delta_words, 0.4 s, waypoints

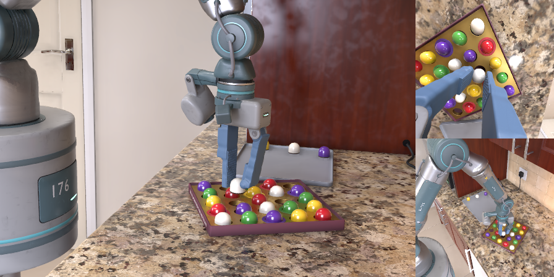R 50 306 985, -1 100 1, -82 -1 57, 24. Camera 361, 1 23 97, 100 -2 0

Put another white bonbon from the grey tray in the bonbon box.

R left 1 down 4 tipaway 0 close 1
